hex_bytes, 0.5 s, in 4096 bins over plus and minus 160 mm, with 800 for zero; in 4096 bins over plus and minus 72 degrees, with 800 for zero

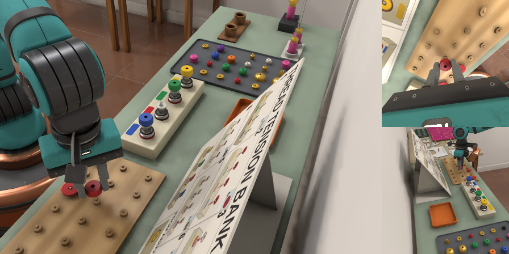R -154 480 367, 0 100 1, -90 0 -43, 28. Camera 536, 2 68 73, 100 -2 0

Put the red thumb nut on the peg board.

7FB8028AE800800800CD8
